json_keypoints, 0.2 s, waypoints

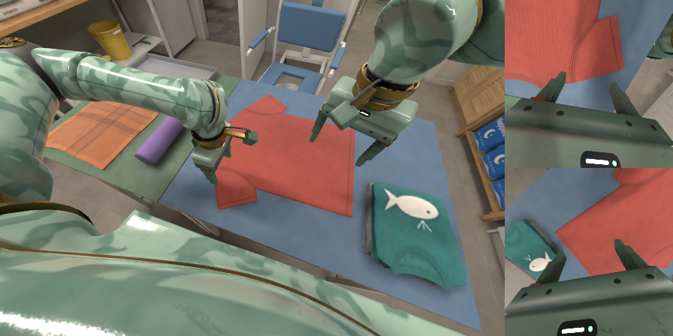R 405 -75 1026, 0 0 -100, 31 95 0, 90. L 347 180 900, 1 0 -100, -100 0 -1, 81. Base. Camera 152 22 1301, 47 16 -87, 32 -95 0
{"right": {"points": [404.6, -75.5, 1146.0, 387.4, -127.3, 1025.8, 421.8, -22.8, 1026.2]}, "left": {"points": [346.8, 180.2, 1020.3, 297.0, 180.3, 900.0, 398.0, 180.7, 900.5]}, "base": [0.0, 0.0, 0.000]}

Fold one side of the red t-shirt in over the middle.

{"right": {"points": [402.7, -90.0, 1138.5, 380.1, -136.4, 1018.3, 425.3, -42.7, 1018.7]}, "left": {"points": [342.0, 177.3, 1014.8, 296.1, 177.5, 894.6, 389.1, 177.8, 895.1]}, "base": [0.1, -0.1, 0.001]}
